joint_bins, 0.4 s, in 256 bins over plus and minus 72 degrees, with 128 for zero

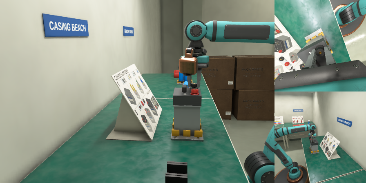R joints -8 -27 113 0 94 -70, 374 44 198, 0 0 -100, -98 21 0, 27. Camera 350 1092 403, 25 -94 -22, -97 -25 -4

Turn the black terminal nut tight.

128 128 128 128 128 213 0
